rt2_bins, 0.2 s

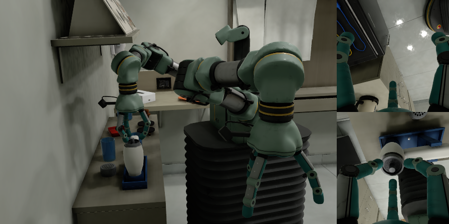R 472 104 179, 0 0 -100, -74 -67 0, 46, tips 0 -29 147, 27 16 146, -28 16 146. L 268 637 222, 0 0 -100, 0 -100 0, 142, tips 0 82 147, 71 -41 147, -71 -41 147. Base. Camera 579 1129 545, -22 -94 -27, -97 24 -4

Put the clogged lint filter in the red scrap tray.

0 128 128 127 128 128 128 186 128 131 128 126 127 128 129 128 128 128 128 128 128 128 128 0 128 128 128 128 128 128 128 128 128 128 128 128
